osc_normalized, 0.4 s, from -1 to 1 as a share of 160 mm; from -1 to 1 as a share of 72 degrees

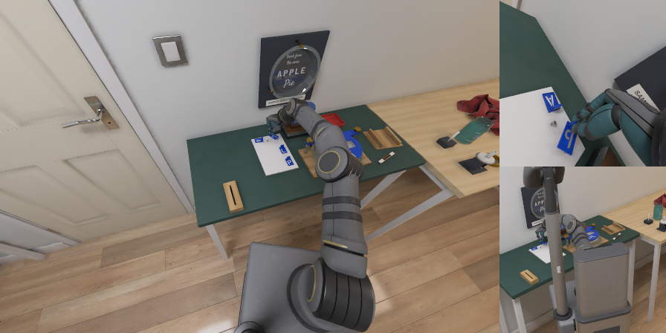R 679 157 851, 0 0 -100, 73 68 0, 1, tips 12 31 105, 19 42 106, 6 45 105. Base. Camera 13 169 1461, 59 8 -80, 13 -99 0

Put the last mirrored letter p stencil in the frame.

[-0.004, -0.041, 0.059, 0.000, -0.007, -0.014, 1.00, 0.000, 0.000, 0.000, 0.000, 0.000, 0.000, 0.000, 0.000, 0.000, 0.000, 0.000, 0.000]
